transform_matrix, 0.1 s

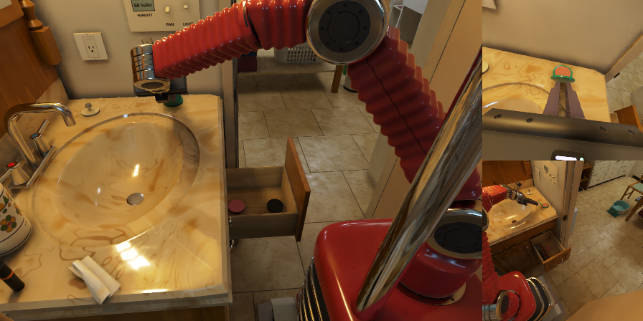R 526 578 1012, 76 4 -65, 7 -100 1, 13. Camera -305 417 1440, 77 -5 -64, -7 -100 -1
matrix: 0.645 0.066 0.761 0.526 0.051 -0.998 0.044 0.578 0.763 0.010 -0.647 1.012; gripper: 0.013

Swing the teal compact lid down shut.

matrix: 0.643 0.068 0.763 0.549 0.050 -0.998 0.047 0.581 0.765 0.007 -0.645 1.021
